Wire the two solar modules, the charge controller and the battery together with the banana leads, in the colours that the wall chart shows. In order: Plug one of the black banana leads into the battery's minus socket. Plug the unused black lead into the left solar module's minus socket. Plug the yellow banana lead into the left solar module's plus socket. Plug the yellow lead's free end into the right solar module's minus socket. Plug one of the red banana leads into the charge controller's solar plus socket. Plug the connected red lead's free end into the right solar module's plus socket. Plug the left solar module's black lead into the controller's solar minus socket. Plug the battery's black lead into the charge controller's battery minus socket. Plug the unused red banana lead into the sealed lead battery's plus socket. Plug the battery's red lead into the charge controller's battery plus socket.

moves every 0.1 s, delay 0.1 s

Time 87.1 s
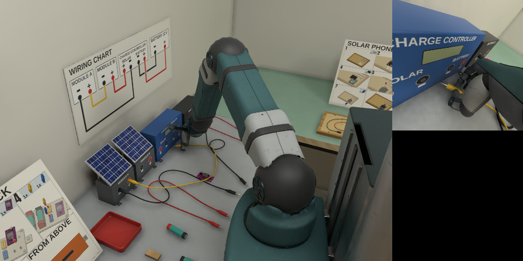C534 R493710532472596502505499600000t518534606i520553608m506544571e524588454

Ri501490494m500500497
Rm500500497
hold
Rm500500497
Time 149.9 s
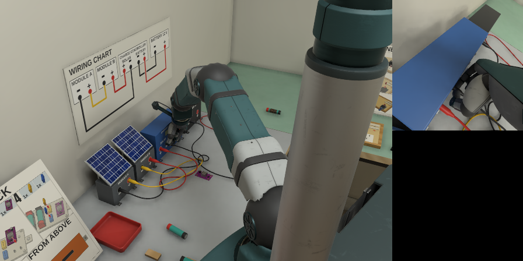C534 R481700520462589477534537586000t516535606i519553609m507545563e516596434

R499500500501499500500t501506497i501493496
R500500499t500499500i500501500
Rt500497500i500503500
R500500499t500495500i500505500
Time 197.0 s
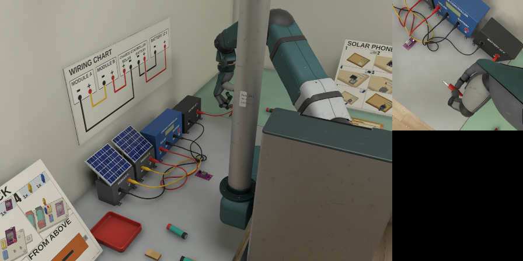C534 R540671541555569453438571532000t519534607i519553608m507544563e558578483

R476502494512539499500
R475504494511539501500
R475506494511540503500
R475509493510540505500t501518489i504483488m500501499
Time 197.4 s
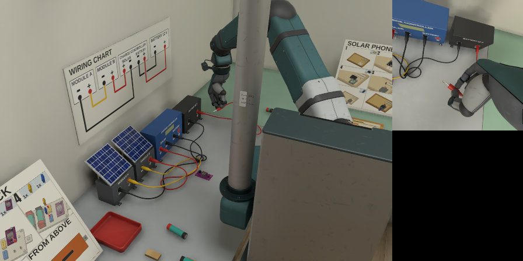C534 R528672538524577442470563572000t519534607i519553608m507544563e556571477

R475514493509540506500
R474522493508539508500
R474532494507537509500
R476541495506533510500
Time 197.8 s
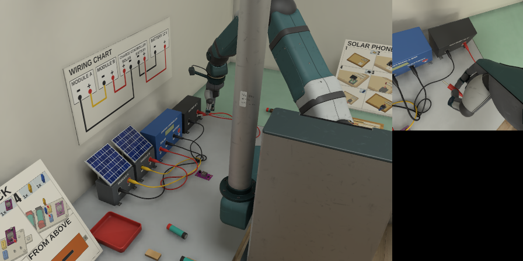C534 R515679535484585450512552584000t519534607i519553609m507545562e554567472

R480544497505527509500
R483538499503519507500
R486527501502512505500
R490516503
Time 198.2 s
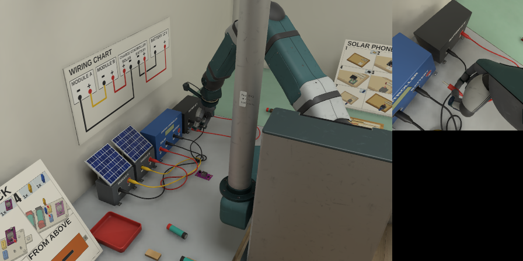C534 R505696535457584467539550577000t518534607i519553609m507545562e548573475

R494507503t501516490
R498502501t500512493i503487492
R500501500t499508495i502491494m500500499
hold
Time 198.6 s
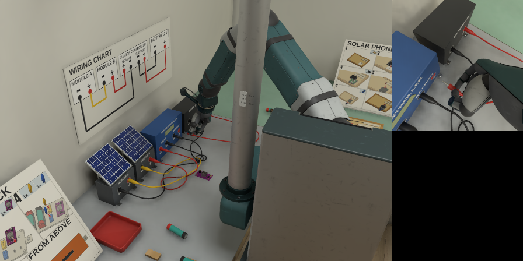C534 R502700536453583470541550576000t518534607i519553609m507545562e546577476

hold
R499499501m500500501
R497499502500498500500
R496499503501496499500
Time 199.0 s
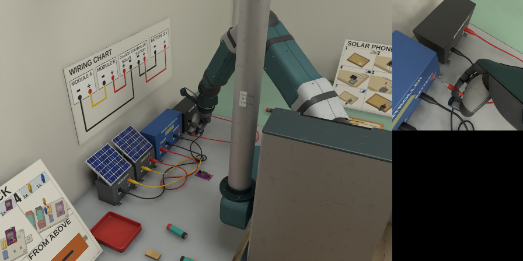C534 R502700536453583470541550576000t518534607i519553609m507545562e546577476

R496500504501496499500
R496500504501497499500
R495499504501497500500
R495499503501497500500
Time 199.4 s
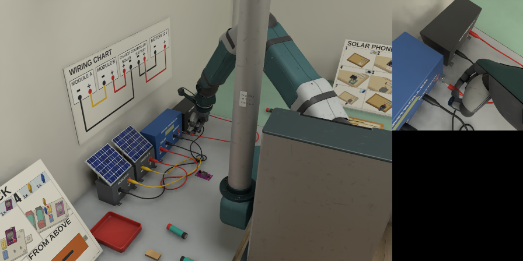C534 R500700537456584468538549579000t518534607i519553609m507545563e545578477

R495500503
R495500503500499500500
R495500503
R495500502
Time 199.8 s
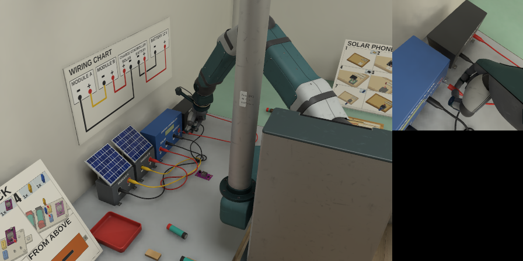C534 R498700539457584468535549580000t518534607i519553609m507545563e544579477

R495499502
R495499502500499500500
Ri502490493
Rt500510495i503488492
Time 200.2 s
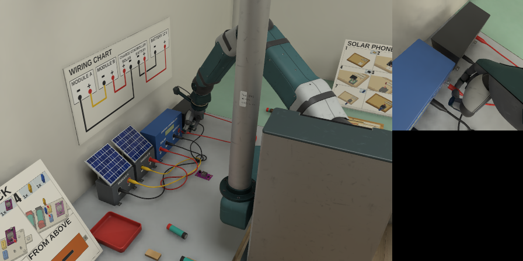C534 R496700540457584467535549580000t518534607i519553609m507545563e543581478

Rt500511493i503486490
Rt501513492i503485489
R498500500t501512493
R496500501t501514492i504484489
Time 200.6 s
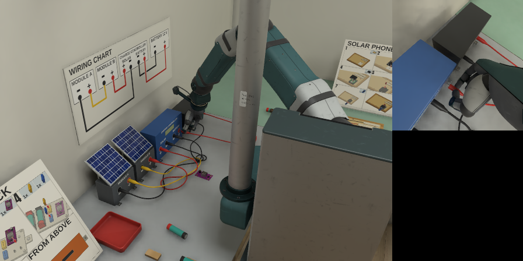C534 R495700540457584467535549580000t517534607i519553609m507545563e543581478

R494500502t501515491i504483487
R494500503500499500500t501517490i504482486
R494500503
R492499503
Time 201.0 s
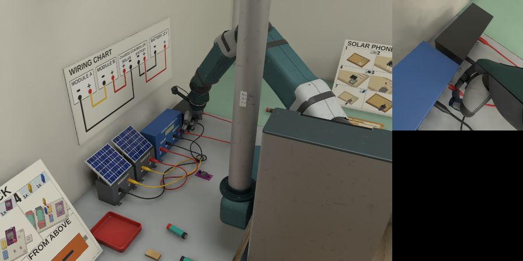C534 R494700540458584467534549580000t517534607i519553609m507545563e543582478

R491499504t502516490
R491499505500499500500
R491500504
R490499505501499500500
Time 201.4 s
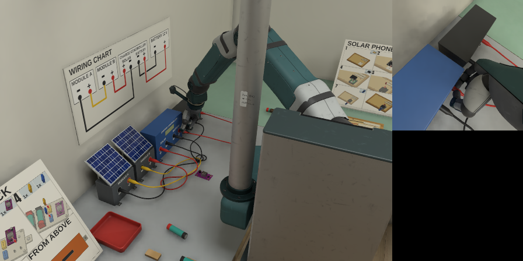C534 R492700541458584466534549580000t515534607i519553609m507545563e542583478

R489500506t505517490i504482487
R488500506501498500500
R499501501500500500500
R500500500500500500500
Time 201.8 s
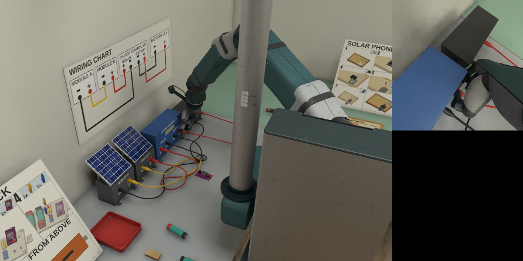C534 R491700542458584466533549580000t513535607i519553609m507545563e541584478

hold
hold
R499501501
hold
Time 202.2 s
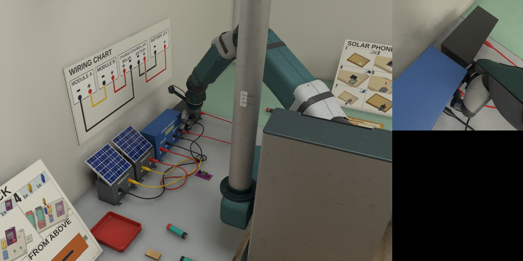C534 R491700542458584466534549580000t514534607i519553609m507545563e541584478

R499500501t505515492i504485489
R500500500501499500500t502506497i501493496
R501500500t500499500i500501500
Rt500497500i500503500
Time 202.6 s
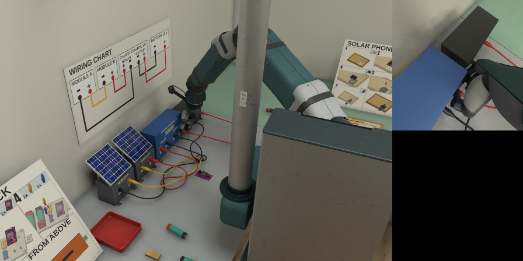C534 R491700542458584466533549581000t514534607i519553609m507545563e542584478

R501500500t500495500i500505500
R503492500t500488500i498516499m500499504
R506482500500501500500t501489501i498513499m500498507
R514472497500502500500t503496500i499508499m500498507
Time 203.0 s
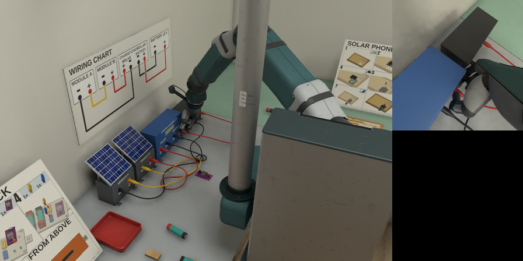C534 R492699542458584466533549581009t514529607i518559609m507545563e542582478

R522466492500503500500t503503499i500501499m500499507
R531461486500504500500m500500505
R538458482499505500500
R539457480499505500500
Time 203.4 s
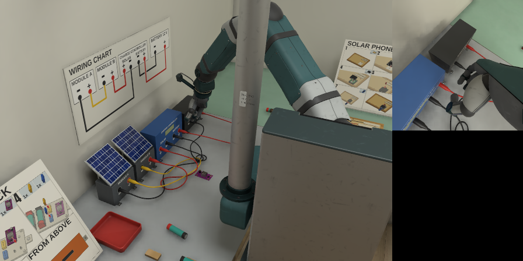C534 R501685539456584469536548580015t517526606i517567608m507543572e549569472

R537457480499504500500
R532461482499504499500m500500501
R527468486499503499500
R519477491499502500500
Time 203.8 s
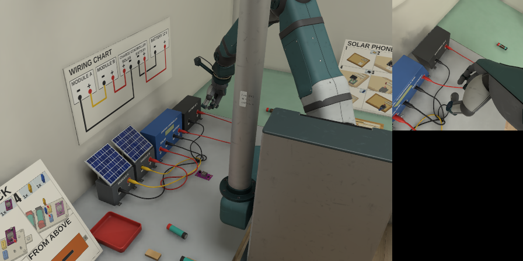C534 R516667531454584472542548577014t517527606i517567608m507543574e560554460

R513484494499502500500
R507492496
R502497499500500500500
hold
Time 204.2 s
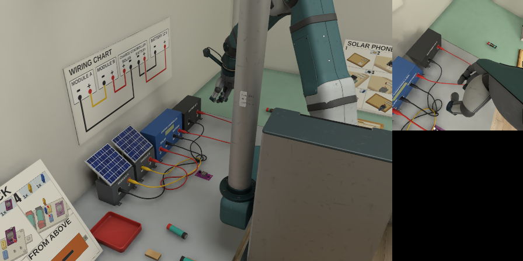C534 R522660528454584473545549575013t517527606i517567608m507543574e564549453

hold
hold
hold
hold
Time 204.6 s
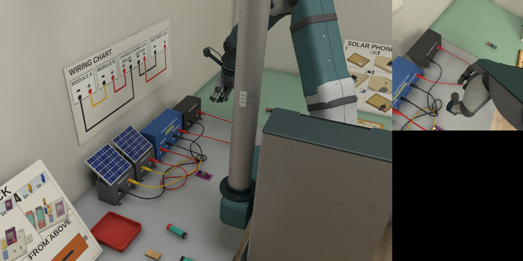C534 R522660528454584473544548575013t517527606i517567608m507543574e564549453

hold
hold
hold
hold
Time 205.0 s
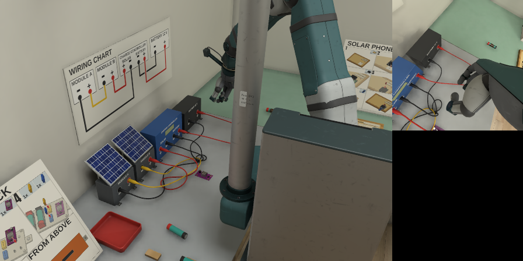C534 R522660528454584473544549575013t517527606i517567608m507543574e564549453

done
